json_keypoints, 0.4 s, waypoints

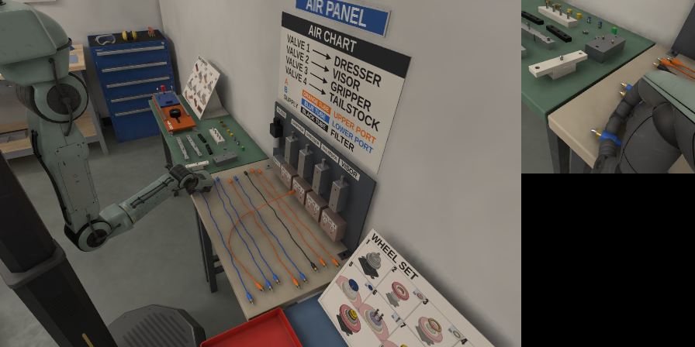R 499 109 -3, 3 39 -92, 100 -7 0, 1, tips 22 41 128, 25 68 130, 8 53 78, -14 50 69. Base. Camera -123 -789 889, 61 52 -60, 65 -76 1
{"arm": {"points": [496.3, 61.7, 107.6, 488.9, 109.4, -2.8, 509.8, 108.0, -2.8], "thumb": [22.2, 40.7, 127.6], "index": [24.5, 68.0, 130.1], "middle": [8.4, 53.4, 77.9], "ring": [-13.7, 50.4, 69.5]}, "base": [0.0, 0.0, 0.000]}

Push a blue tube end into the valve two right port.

{"arm": {"points": [498.7, 59.1, 116.8, 492.2, 107.7, 6.8, 512.1, 106.0, 6.7], "thumb": [22.5, 42.8, 126.7], "index": [24.9, 64.7, 128.4], "middle": [8.4, 54.4, 75.6], "ring": [-13.7, 51.3, 67.2]}}
